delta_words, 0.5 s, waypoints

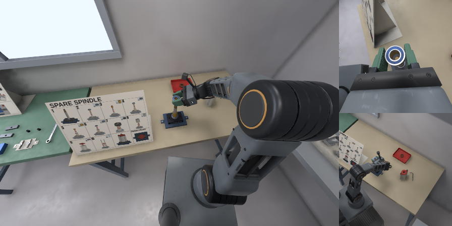R 33 437 401, -86 50 6, 7 0 100, 41. Base. Head 5 54. Camera 633, 0 81 58, 100 0 0

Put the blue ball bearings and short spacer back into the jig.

R down 30 tipaway 0 close 9 B500500500
